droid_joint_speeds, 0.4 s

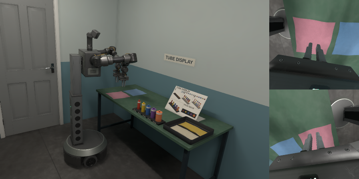R joints 99 13 -114 111 -66 1 96, 451 -102 983, 0 0 -100, -100 0 0, 15. L joints 101 13 -116 112 -64 1 97, 450 107 981, 0 0 -100, 100 0 0, 15. Torso joints 828. Base. Camera -475 -2144 1636, 45 84 -30, 89 -45 7

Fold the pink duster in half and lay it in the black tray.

[0.00, 0.01, 0.00, 0.01, 0.00, 0.00, 0.00, 0.87, 0.00, -0.01, 0.00, -0.01, 0.00, 0.00, 0.00, 0.87, 0.000, 0.000, 0.000, 0.225]
